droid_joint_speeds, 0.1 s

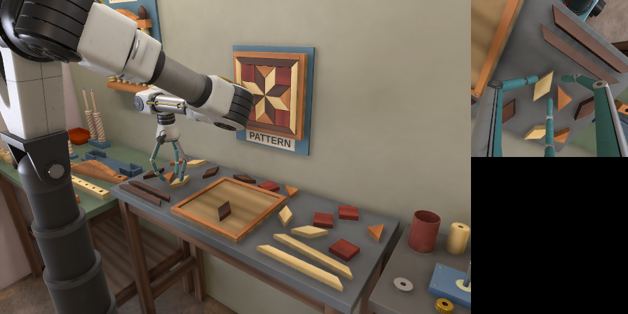R joints 58 18 -93 108 56 -87 -1, 427 61 37, 0 0 -100, -4 100 0, 58, tips 0 -35 200, 30 18 200, -31 18 200. Torso joints 496. Base. Camera -253 -787 563, 71 58 -40, 62 -78 -4

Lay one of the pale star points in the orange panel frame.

[-0.06, -0.02, -0.04, -0.08, -0.07, 0.06, -0.02, 0.67, 0.000, 0.000, 0.000, 0.000, 0.000, 0.000, 0.000, 0.000, 0.000, 0.000, 0.000, 0.000, 0.00]
